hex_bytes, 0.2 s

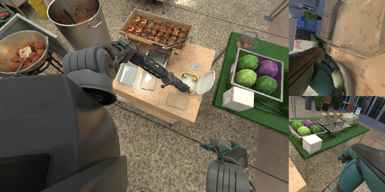R 289 490 -15, 2 96 29, 100 -3 4, 96, tips 15 -12 123, 21 106 124, 4 106 125, -13 107 122. L 315 860 412, 45 77 45, -71 0 71, 39, tips 15 -17 124, 21 -72 125, 4 -70 126, -12 -65 122. Base. Camera 891, 0 93 36, 100 0 0

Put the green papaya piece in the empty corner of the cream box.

80080080080080080000080080080080080080080080080080080080080080080080080080089B7FE8368018007BD8018007BD8058007BF800800800800
